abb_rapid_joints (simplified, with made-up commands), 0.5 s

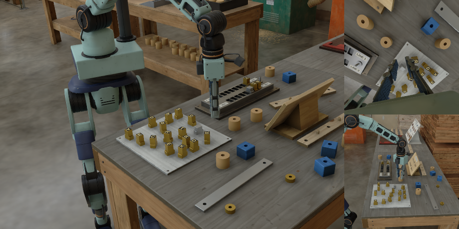R joints -24 47 6 77 -5 56 -41, 558 277 93, 0 0 -100, 95 -31 0, 27. Torso joints 399. Base. Camera 1637 -174 704, -85 24 -47, 31 95 -7
MoveAbsJ [-23.7,46.6,6.2,77.2,-5.3,56.1,-41.2], v10, fine, tool0;
g_MoveTo 27.1;
Set_torso [398.6];
Set_base [0.0,0.0,0.0];

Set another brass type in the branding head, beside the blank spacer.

MoveAbsJ [-19.6,50.9,4.5,73.3,-4.5,55.7,-41.0], v150, fine, tool0;
Set_base [0.1,0.1,0.0];
